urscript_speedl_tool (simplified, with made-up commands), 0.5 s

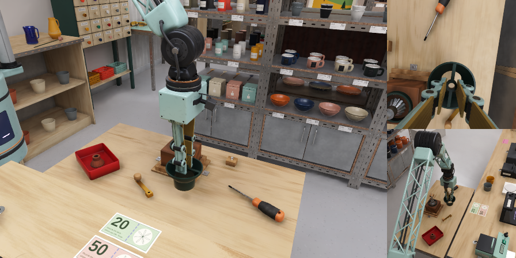R -18 484 659, 1 100 0, -45 0 -89, 24. Base. Camera 1417, 1 49 87, 100 -2 0

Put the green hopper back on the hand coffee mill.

speedl(in_tool([-0.088, -0.141, -0.226, -0.01, 0.00, 0.02]), a=5)
rq_move(255)
set_base([0.000, 0.000, 0.000])
